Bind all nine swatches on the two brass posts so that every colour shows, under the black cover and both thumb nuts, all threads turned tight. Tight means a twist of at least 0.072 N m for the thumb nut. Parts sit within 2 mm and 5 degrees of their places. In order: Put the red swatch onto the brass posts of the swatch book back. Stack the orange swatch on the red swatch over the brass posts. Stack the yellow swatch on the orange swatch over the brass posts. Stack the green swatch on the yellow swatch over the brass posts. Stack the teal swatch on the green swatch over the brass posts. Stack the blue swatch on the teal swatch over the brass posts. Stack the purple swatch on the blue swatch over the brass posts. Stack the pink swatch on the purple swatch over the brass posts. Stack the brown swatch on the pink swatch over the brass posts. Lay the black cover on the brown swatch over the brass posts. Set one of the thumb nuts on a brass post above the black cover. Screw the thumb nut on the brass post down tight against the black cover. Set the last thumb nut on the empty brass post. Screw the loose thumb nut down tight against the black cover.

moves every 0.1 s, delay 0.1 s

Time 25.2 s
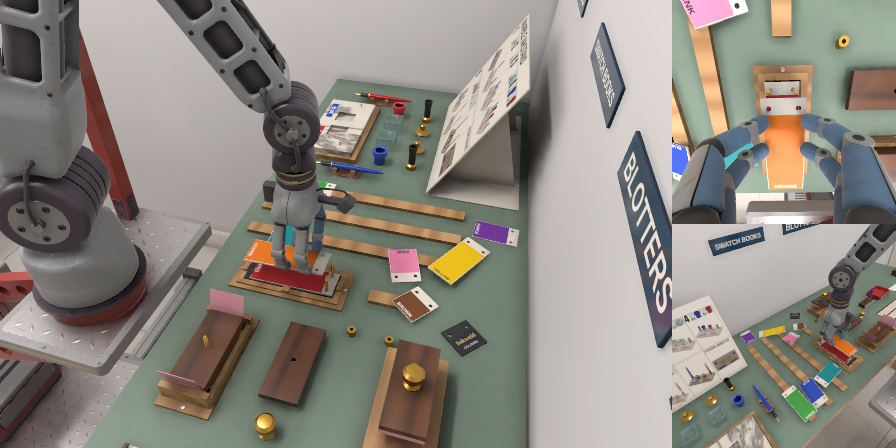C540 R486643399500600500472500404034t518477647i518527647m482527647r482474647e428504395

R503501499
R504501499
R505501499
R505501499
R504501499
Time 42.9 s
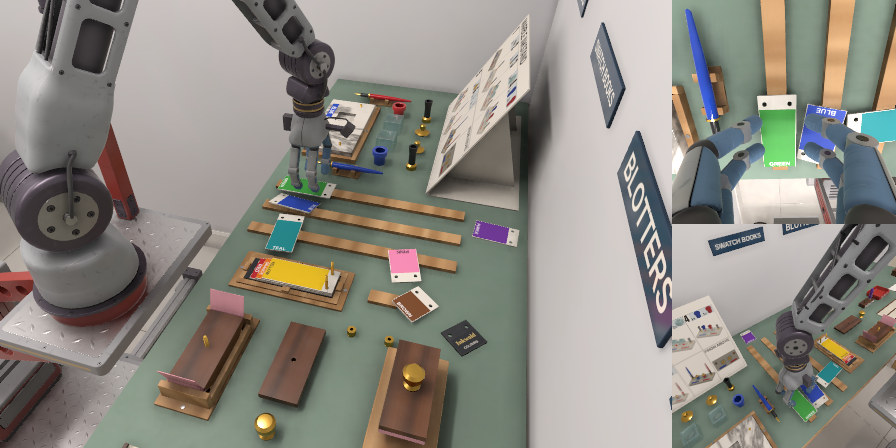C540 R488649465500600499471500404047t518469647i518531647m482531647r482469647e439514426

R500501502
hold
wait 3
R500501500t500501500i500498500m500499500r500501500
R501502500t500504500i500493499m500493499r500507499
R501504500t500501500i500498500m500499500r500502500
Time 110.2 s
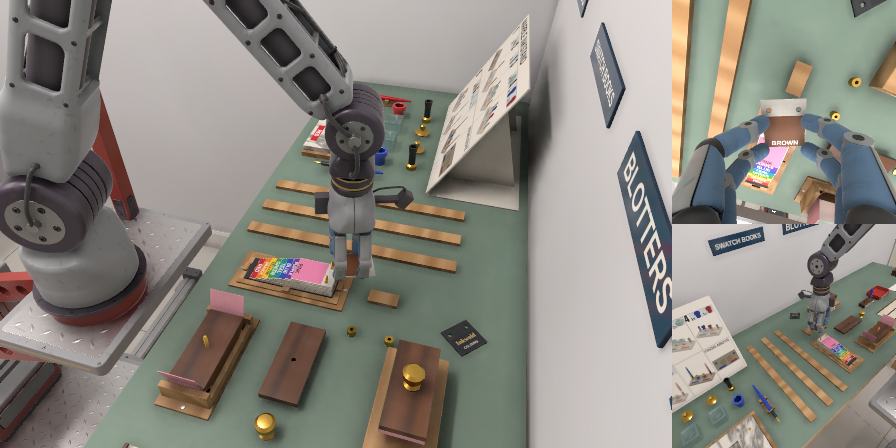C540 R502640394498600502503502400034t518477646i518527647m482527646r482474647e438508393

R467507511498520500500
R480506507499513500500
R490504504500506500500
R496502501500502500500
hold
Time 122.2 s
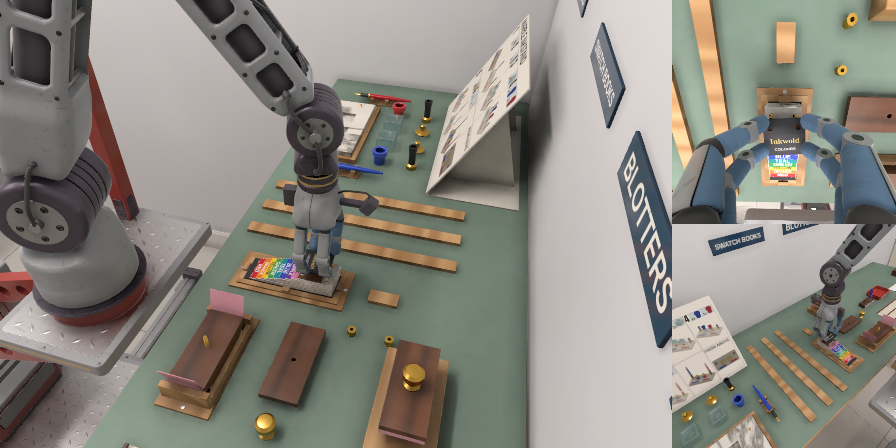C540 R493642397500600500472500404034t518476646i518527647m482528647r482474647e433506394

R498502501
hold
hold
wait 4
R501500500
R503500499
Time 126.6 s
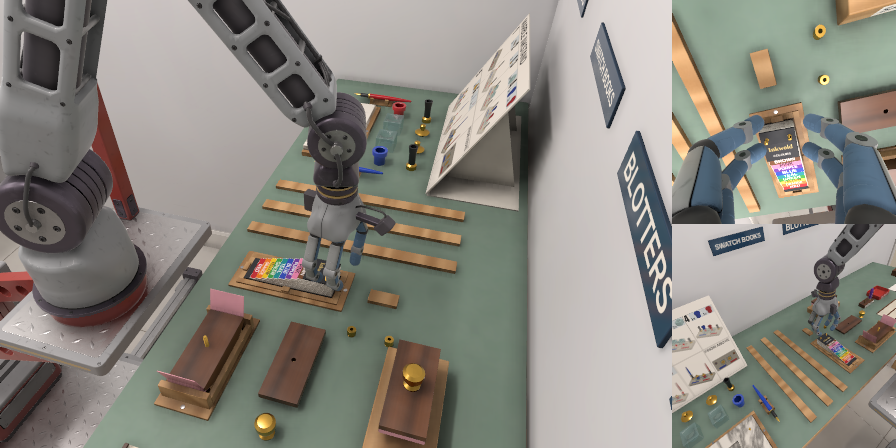C540 R502642389498600501447500415043t518471646i518529647m482529646r482471646e439508392

R536520461502536502500
R529522468501530501500
R519518479501519500500
R509510490500509500500
R503504497
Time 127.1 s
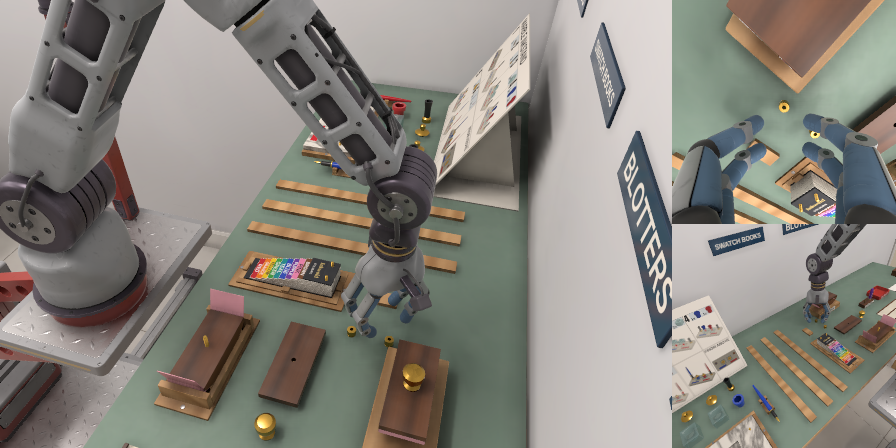C540 R518650371497600507409500459043t518471646i518529647m482529646r482471646e457518381

R501501500500501499500
hold
R500500500500500500500
hold
hold
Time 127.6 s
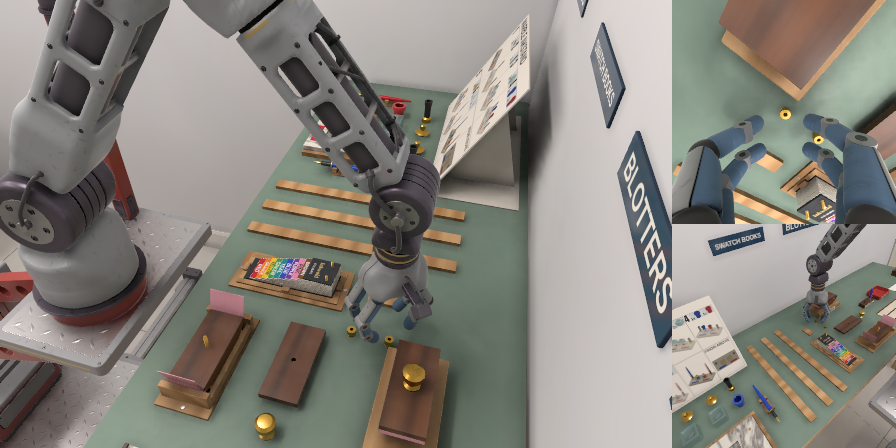C540 R519651371497600507408500462043t518471646i518529647m482529646r482471646e458519381

hold
R500501500t500503500i500497500m500497500r500503500
R500502499t500504500i500495500m500495500r500505500
R499503499t500504500
R499504499t500504500i500495500m500495500r500505500
R499506499t500504500i500495500m500495500r500505500
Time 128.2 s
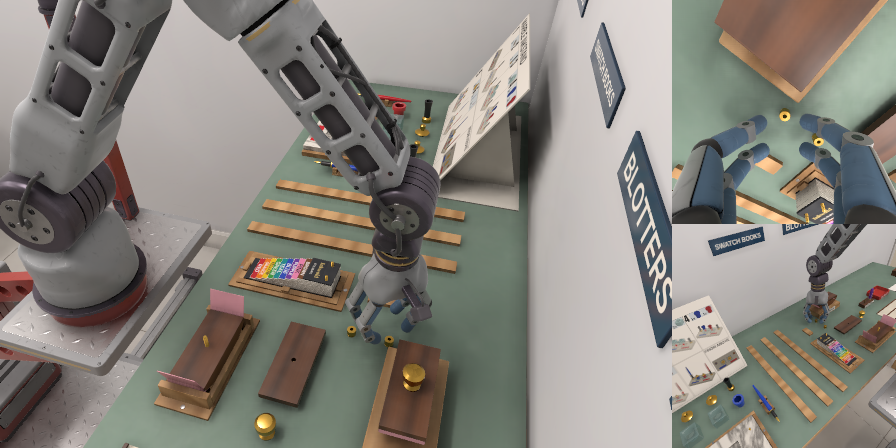C540 R519652370497600507408500462035t518475646i518525646m482525646r482475646e458519381

R500507500t500504500i500495500r500505500
R500507500t500502499i500497499r500503499
R500508500t500505499i500492498m500492498r500508498
R500506500t500501500i500499500m500499500r500501500
R500504501t500502500i500497500m500497499r500503500
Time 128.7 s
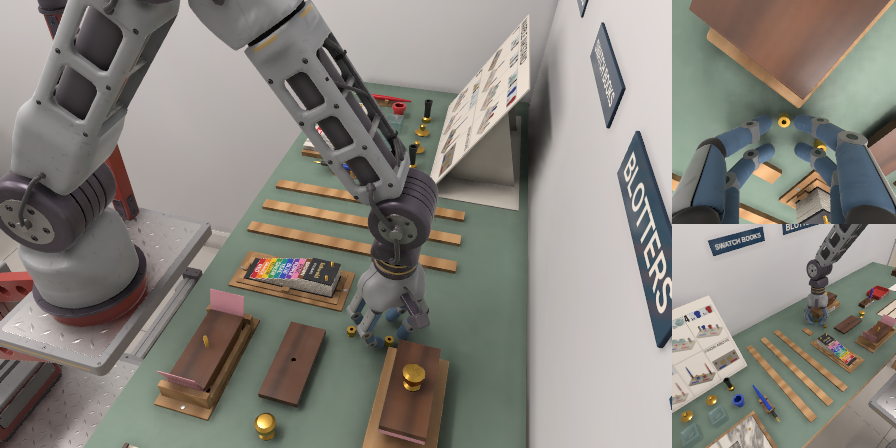C540 R519656370497600507408500462021t518480646i518518645m482518646r482482645e460521380

Rt500499501i500503501m500503501r500497501
Rm500502501
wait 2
Rt500503500i500497500m500497500r500503500
Rt500505500i500496500m500495500r500504500
Rt500505500i500496500m500495500
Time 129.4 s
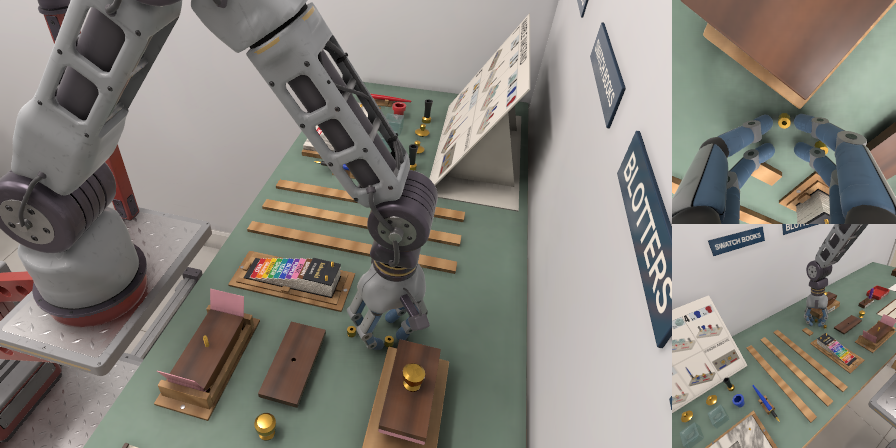C540 R519657370497600507408500462021t518481647i518518646m482519647r482482646e461521380

Rt500505500i500496500m500495500r500504500
Rt500504500i500496500m500496500r500504500
Rt500503500i500496500m500497500r500504500
Rt500503499i500496499m500496499r500503499
Rt500506497i500491496m500492496r500507497
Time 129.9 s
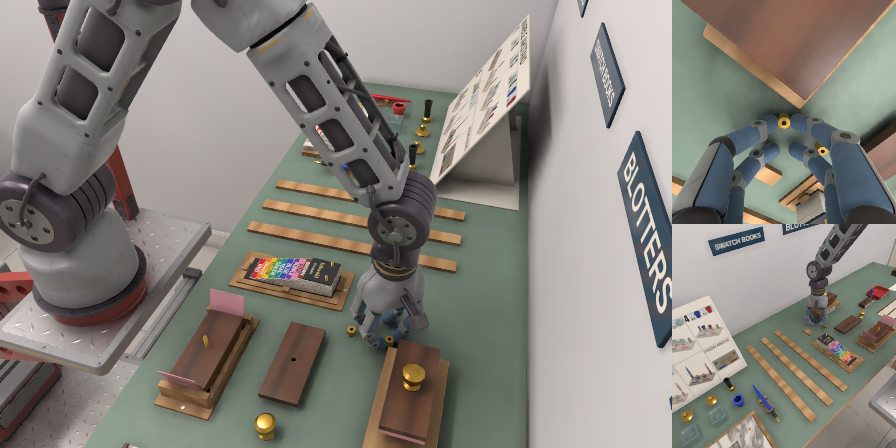C540 R519657370497600507408500462012t518487647i518514647m482512647r482487646e461521380

Rt500508496i500488495m500489495r500510496
Ri500489495m500492496r500508496
Rm500495498
Ri500489495m500495498
Rt500508497
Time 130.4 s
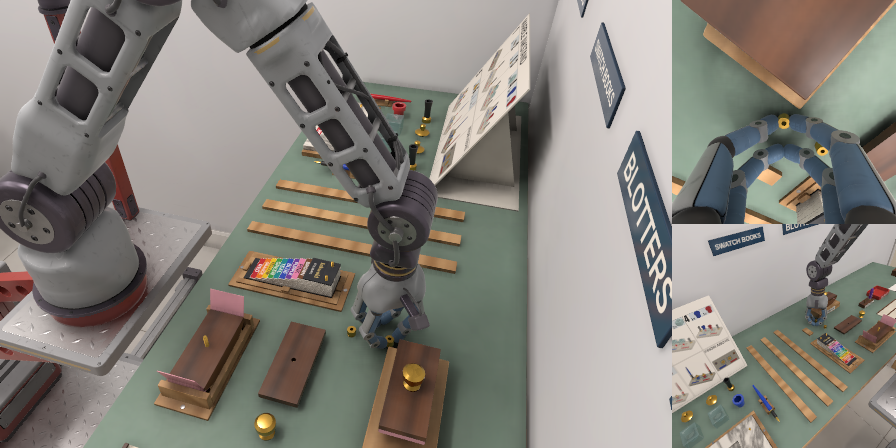C540 R519657370497600507408500462009t518488646i518513646m482506643r482493643e461521380

hold
hold
R500496500500497500500
R499490501500494500500
R498477504500485500500
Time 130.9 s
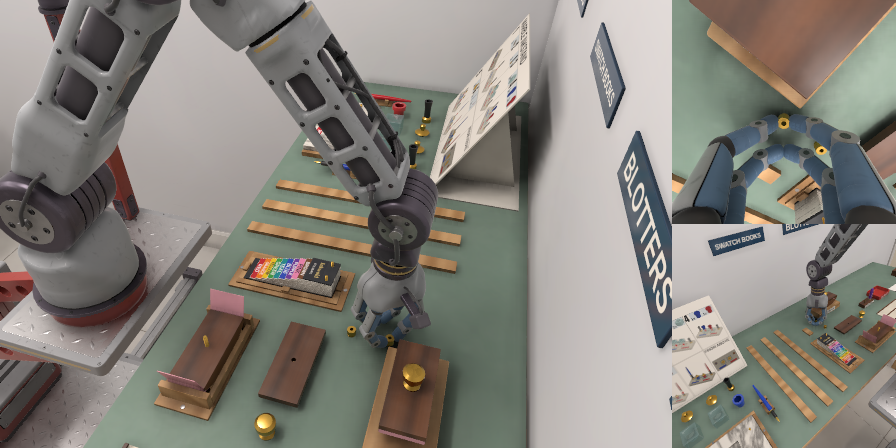C540 R519656370497600506409500459009t518488646i518513646m482505643r482493643e460521380

R497467506500474500500
R496466509500462500500
R495473511499453500500
R494484512499449500500
R494494512500448500500
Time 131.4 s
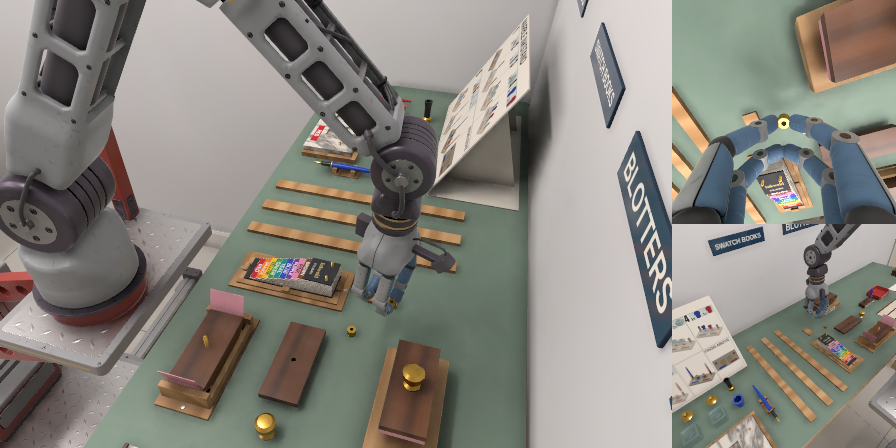C540 R517641375494600503452500412009t518488646i518513646m482505643r482493643e451514384

R494499512500448500500
R494499512500447500500
R494500512500447501500
R494501512500447501500
R494500512500447500500
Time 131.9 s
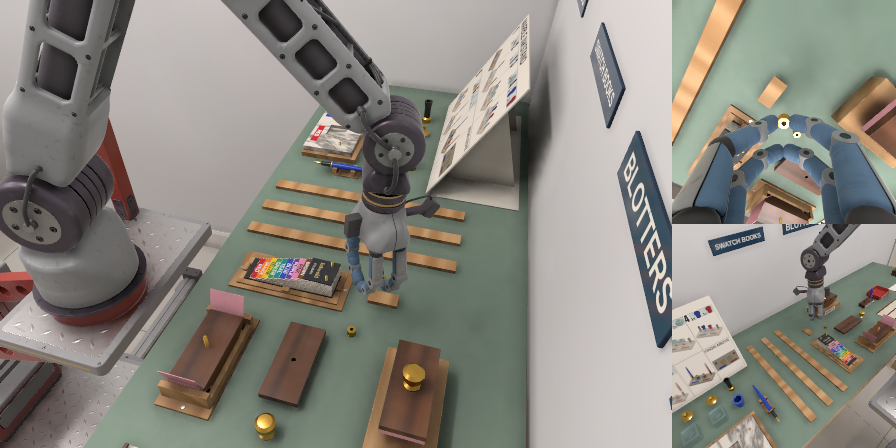C540 R513640381493600497547500412009t518488646i518513646m482505643r482493643e448512389

R493500511500448499500
R493500512500448500500
R493500512500447500500
R494500512500447500500
R494500511500447500500
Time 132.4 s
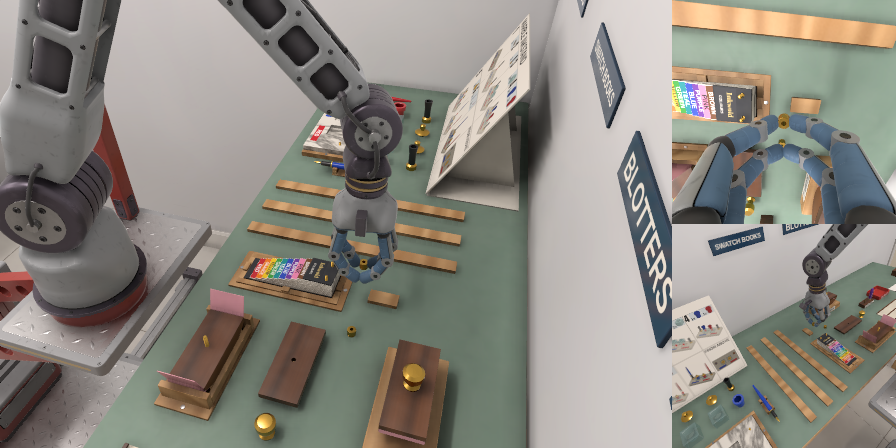C540 R510640388499600493600500492009t518488646i518513646m482505643r482493643e443510393

R494500511500447500500
R493500511500447500500
R494501511500447500500
R494501512500447500500
R494501512500447500500
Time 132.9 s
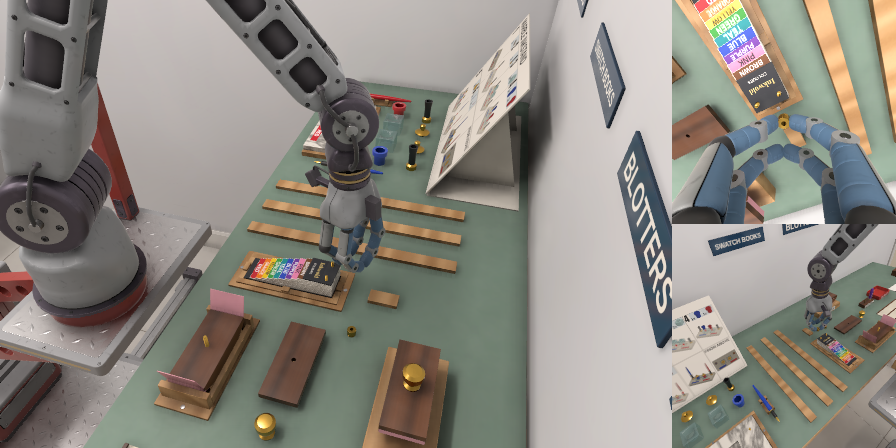C540 R507640394505600496561500579009t518488646i518513646m482505643r482493643e439508394

R494502511500447500500
R494503511500447500500
R493503511500447500500
R494503511500447499500
R495502511500447499500
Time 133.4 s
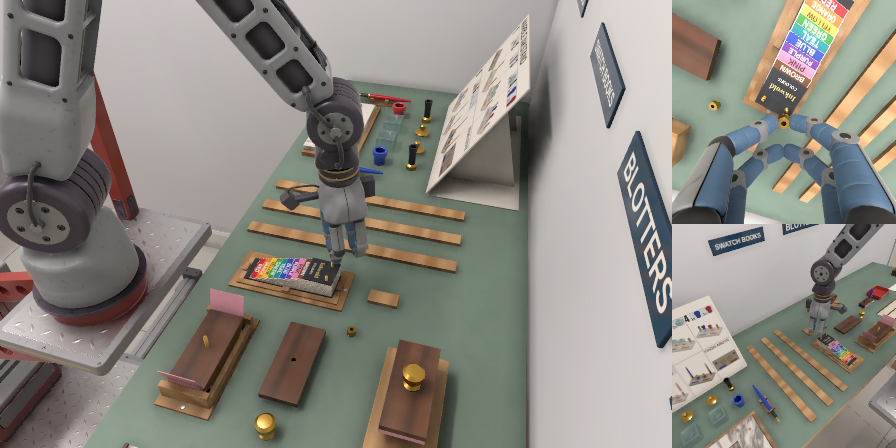C540 R503641400506600503467500594009t518488646i518513646m482505643r482493643e437507395

R495502511499448500500
R495503511499450500500
R495503509500458500500
R496502507500468500500
R498500504500480500500
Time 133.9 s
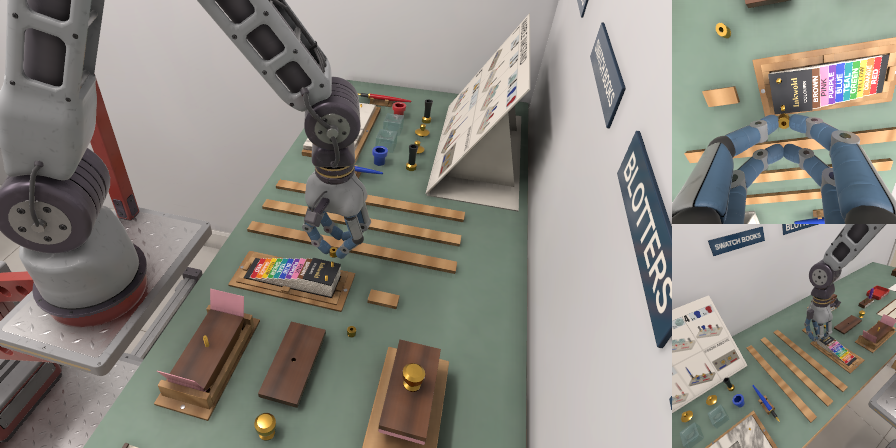C540 R501643406502600506406500534009t518488646i518513646m482505643r482493643e438508397

R499500502500490500500
R500500501500496500500
hold
hold
hold
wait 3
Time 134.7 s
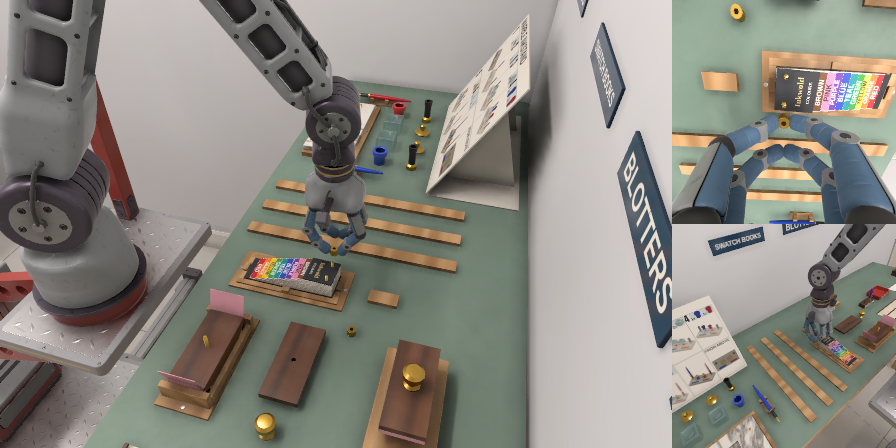C540 R500643407501600507402500521009t518488646i518513646m482505643r482493643e438508397

R499500499
R499501496
R499501495
R499501495
R498502495
R499503495
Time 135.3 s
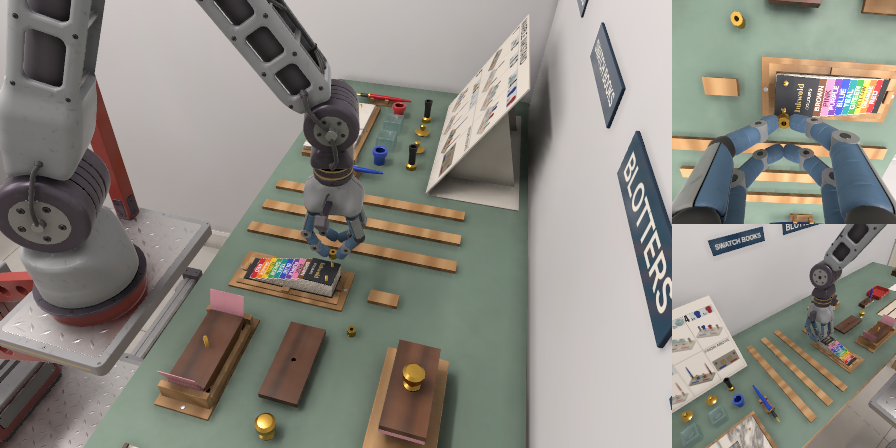C540 R500643405501600507402500521009t518488646i518513646m482505643r482493643e438508396

R499504497
R499505499
R500505500
R501505500
R500505500
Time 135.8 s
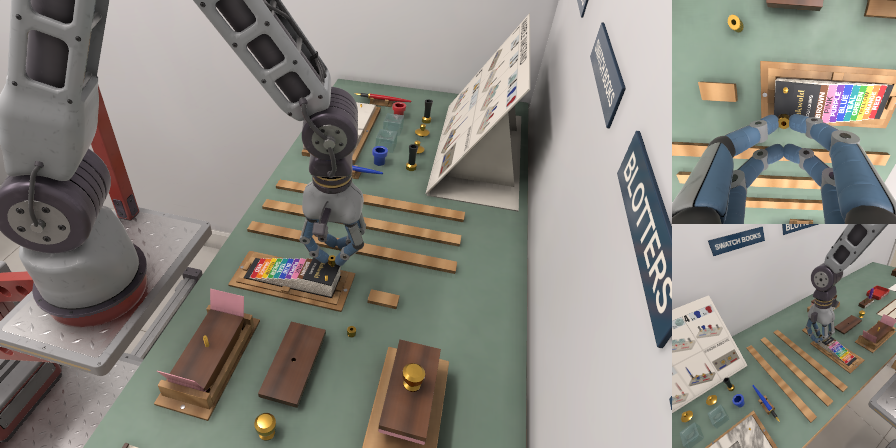C540 R499646404501600507402500521009t518488646i518513646m482505643r482493643e439508396

hold
hold
Ri500490496
R500500500
R501500500500504500500t500513494i500484493m500490495r500511495
R502500500500513500500t500515493i500481492m500487494r500514494
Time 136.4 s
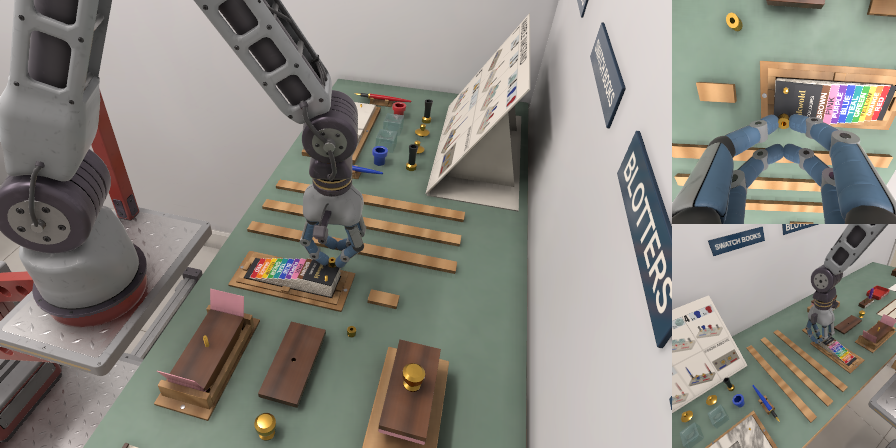C540 R499647404501600507402500521009t518488646i518513645m482505643r482493643e440509396

R504500499500526500500t500516493i500480491m500486493r500515493
R505500497501539500500
R505500496501547500500i500479491
R505500495500549500500
R504501494500549500500
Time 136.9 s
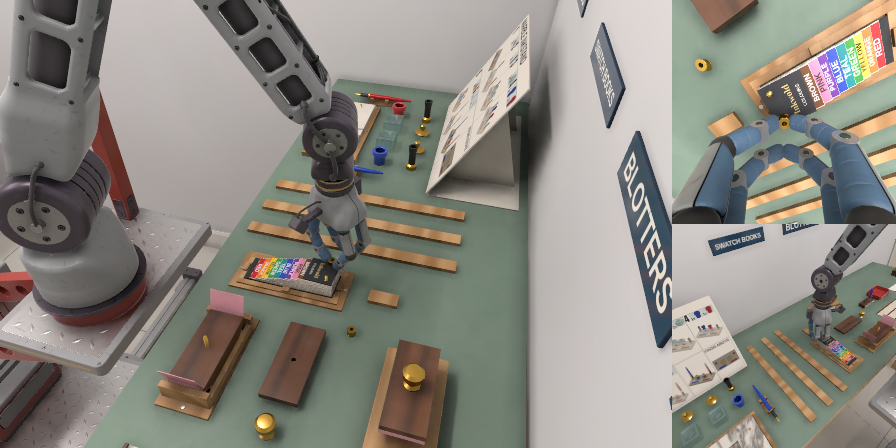C540 R502647402505600505434500575008t518489646i518513646m482505643r482494643e440509396

R503501493500550500500
R501500493501550500500
R500500493501550500500
R499501493500550500500
R498501493500550500500t500514494i500480491r500513494
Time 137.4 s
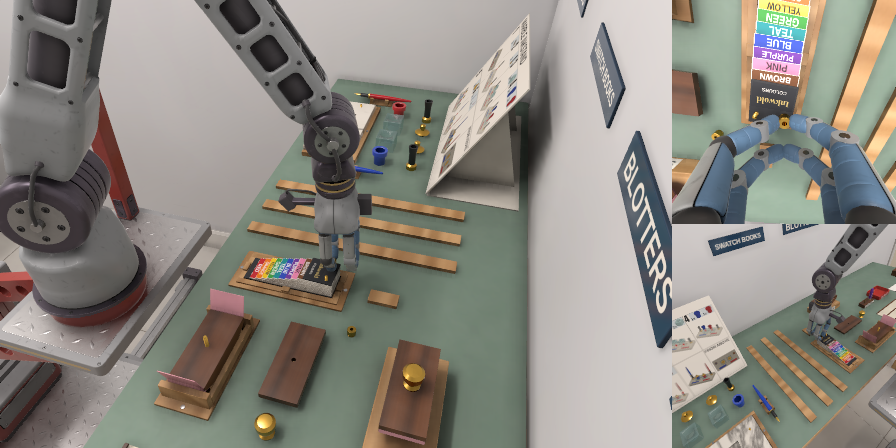C540 R503647398507600499521500598008t518489646i518513646m482505643r482494643e440509396

R497500494500544500500
R497500496500532500500
R498501498500519500500m500488494r500513494
R499501500500508500500
Rt500513494i500481492r500512495
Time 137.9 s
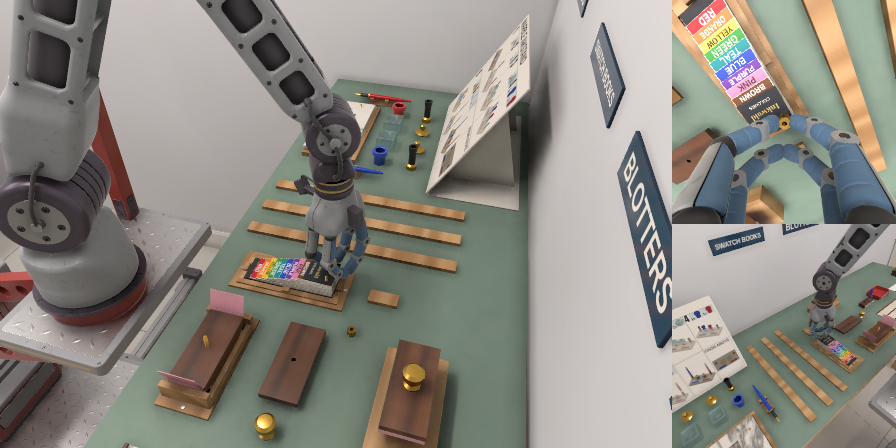C540 R501647396505600495573500568008t518489646i518513646m482505643r482494644e440509396

R500500500500500500500
hold
R500501500500501500500t500507497i500490496m500494497r500506497
R500501500500502500500t500499500i500499500m500499500r500500499
R500500500499503499500i500501500m500501500r500499500
R500499500498504498500
R498498500496509497500t500499500i500501500m500501500r500499500
